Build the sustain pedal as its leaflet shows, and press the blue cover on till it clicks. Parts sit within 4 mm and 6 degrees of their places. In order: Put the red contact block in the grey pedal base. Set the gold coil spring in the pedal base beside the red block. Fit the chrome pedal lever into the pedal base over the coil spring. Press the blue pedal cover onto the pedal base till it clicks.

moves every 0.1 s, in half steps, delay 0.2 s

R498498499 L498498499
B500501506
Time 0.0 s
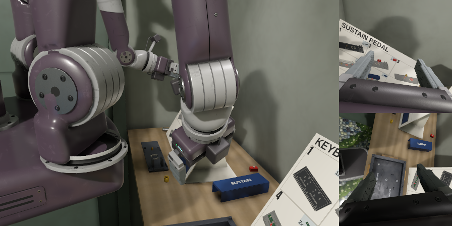C518 R518565371506581559580460546094e495452341 L517546491588535532540480411094e446463453

B502504520
B503507537
B504509552
B505511560
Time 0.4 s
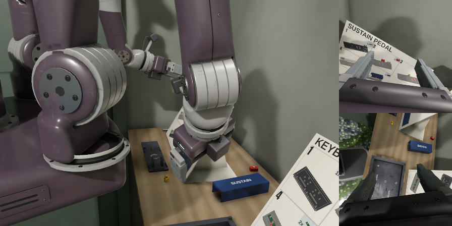C518 R518565373505581559578460548094e495452343 L514546493587535534543480412094e444463454

B505512561
B504511555
B503508543
B502504525
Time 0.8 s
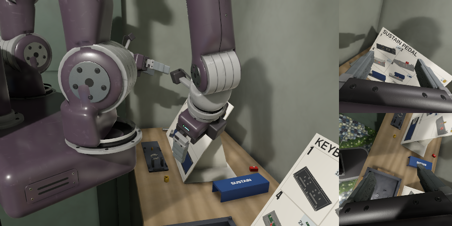C518 R516565396493581559568461562094e500452360 L490546513579535550558480421094e430463460

hold
hold
hold
hold
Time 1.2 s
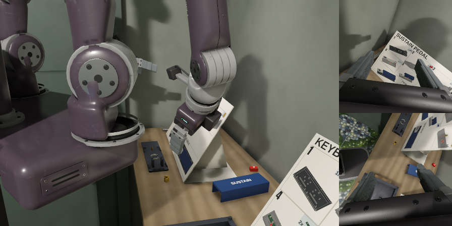C518 R515564403490581558564461566094e501452368 L481546518576535555563479425094e423463462

hold
R516510512499506501496
R541524522497510503489
R564538532496516504500
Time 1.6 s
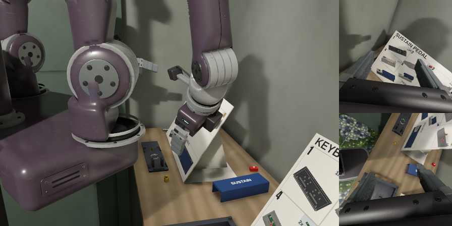C518 R515565403490581558564461566092e501452368 L481546518576535555563480425094e423463462

R576546539494520505493
R579548542493522507500
R580548544494522505493
R580548544496522504500
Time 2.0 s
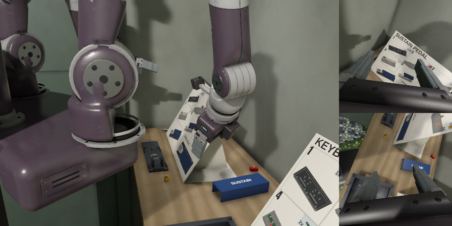C518 R529574410493583556573466559076e512459373 L481546517576535555563480425094e423463462

R580548544497522506493
R581548542495522507500
R580546544495522507493
R577546549497524506500
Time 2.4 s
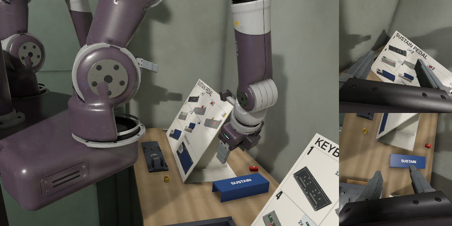C518 R546584420497584553583473548062e525469381 L481546518576535555563480425094e423463462

R572546556497522506497
R565544566497522506500
R556540574497522506500
R543536583498522507500
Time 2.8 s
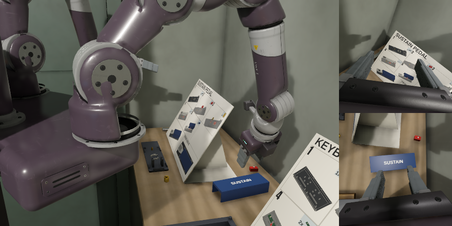C518 R563595432500586551591480535052e535481390 L481546517576535555563480425094e423463462

R532534589500522506500
R526532595500522506500
R522530596500522506500
R521530597501522507500
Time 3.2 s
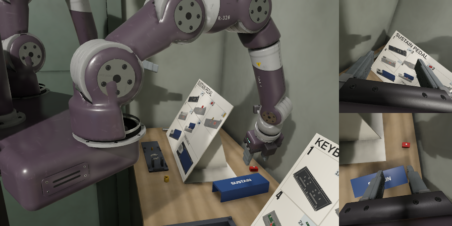C518 R571603450502587549597486521052e538493401 L481546518576535555563480425094e423463462

R518528592501522507500
R515522573501518504500
R512514552501512501500
R506506527501506501500
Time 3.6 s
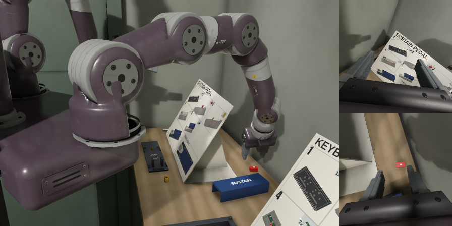C518 R575609468504588548599492507052e537506413 L481546518576535555563480425094e423463462

hold
hold
hold
hold
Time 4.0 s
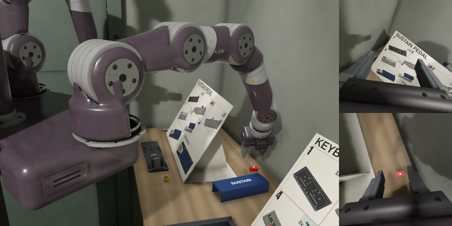C518 R577612475505587548600493502052e536511416 L481546518576535555563480425094e423463462

hold
R499496499
hold
hold
hold
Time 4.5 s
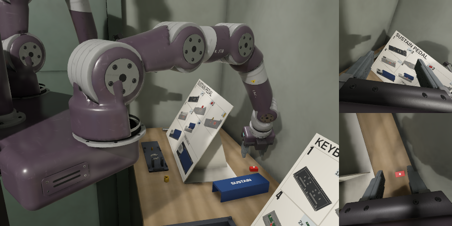C518 R577611475505587548600493502052e536511416 L481546518576535555563480425094e423463462

R508522503500498500493
R517548507
R513554502
R506544500501500499500
R501530499
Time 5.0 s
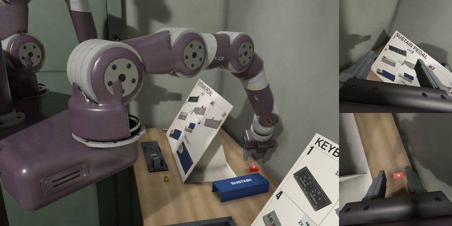C518 R578615476505588548600493503045e537518416 L481546518576535555563480425094e423463462

R497520497
hold
R499502499
hold
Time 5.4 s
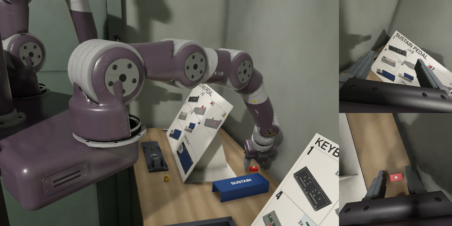C518 R580624476505587549600493503045e537526416 L481546518576535555563480425094e423463462

hold
R499496499500500500460
R497496500500500500460
R497498500500500500460
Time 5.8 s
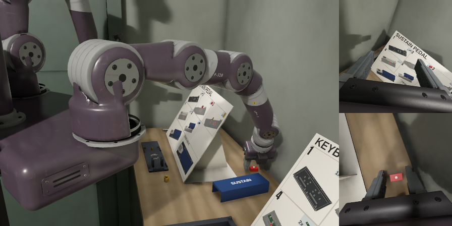C518 R580625476505587549600493503045e537527416 L481546518576535555563480425094e423463462

hold
R497494497 L494500497499500501491
R497470494 L473512494495498507500
R498444486 L449524492489496515484
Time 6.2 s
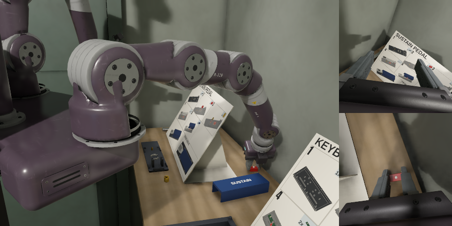C518 R579625476505587549600493503027e537527416 L481546518576535555563480425094e423463462

R488432454 L423536489485494522500
R478436422 L405546484482494527485
R474452402 L396550483481492530500
R474468394500502503500 L396550483480490532486
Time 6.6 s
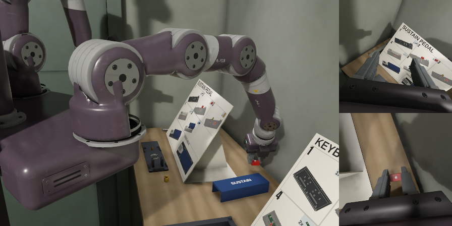C518 R579615472505587549600492503027e538514415 L472551516571546553567481428071e419461461

R474480394495512507500 L396550483477490531500
R472486401488522511500 L396550483477490531500
R471488421487528515500 L395552485480490532500
R469490439487532515500 L393550483480490532500
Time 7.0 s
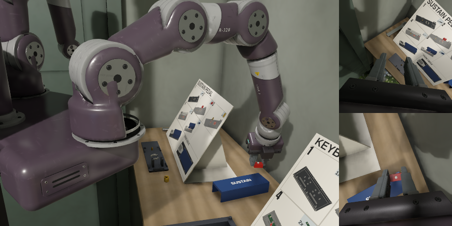C518 R574608450506587548600494499027e539498404 L450562512555568548575486435042e412458461

R462492448485534513500 L395548482480490532500
R453494448484534515500 L399546484479490530500
R440494452482532513500 L417536486482492525500
R427494458481532512500 L441524489488494519500
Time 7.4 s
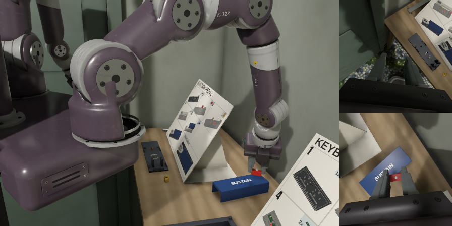C518 R568605436507592538597503476027e538490400 L428573509535585540581494442042e406458464

R410494466477530510500 L468512494
R398496471473528509500
R389496473470522506500
R387496476469518501500
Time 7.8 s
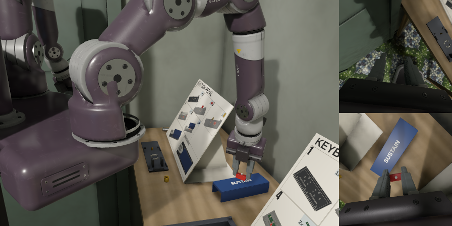C518 R553604427506597524588506453027e531483402 L415579506522592533584499445042e403459467

R389498490469510496500
R392502509472504490500
R403504536480500483500
R418506561487498477500
